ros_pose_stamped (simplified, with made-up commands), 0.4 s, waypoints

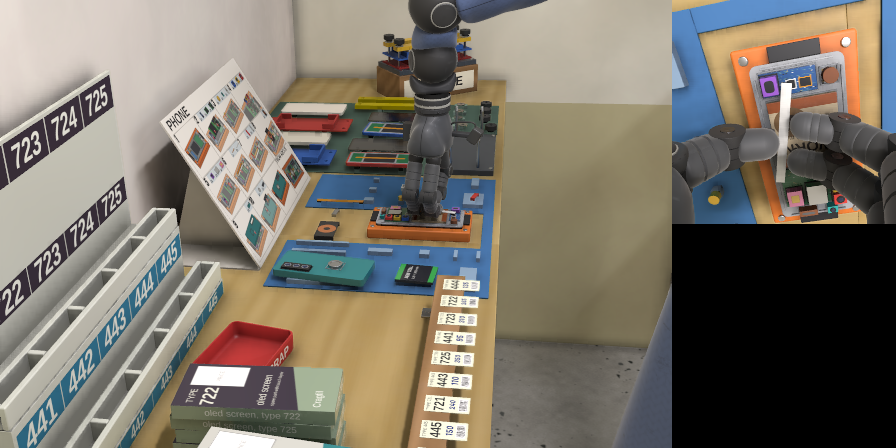R 767 -347 27, 0 1 -100, -35 94 0, 6, tips 0 -15 158, 15 14 160, -15 14 160. Camera -144 774 657, 65 -64 -41, -71 -70 -4
pose: {position: {x: 0.7669, y: -0.3472, z: 0.0273}, orientation: {x: -0.178, y: 0.984, z: 0.002, w: 0.002}}
gripper: {position: 0.0063}
thumb: {thumb_x: 0.0000, thumb_y: -0.0151, thumb_z: 0.1582}
index: {index_x: 0.0152, index_y: 0.0137, index_z: 0.1598}
middle: {middle_x: -0.0152, middle_y: 0.0137, middle_z: 0.1599}

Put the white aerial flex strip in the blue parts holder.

pose: {position: {x: 0.7671, y: -0.3471, z: 0.0269}, orientation: {x: -0.178, y: 0.984, z: 0.002, w: 0.002}}
gripper: {position: 0.0000}
thumb: {thumb_x: 0.0000, thumb_y: -0.0106, thumb_z: 0.1582}
index: {index_x: 0.0152, index_y: 0.0101, index_z: 0.1598}
middle: {middle_x: -0.0152, middle_y: 0.0092, middle_z: 0.1599}
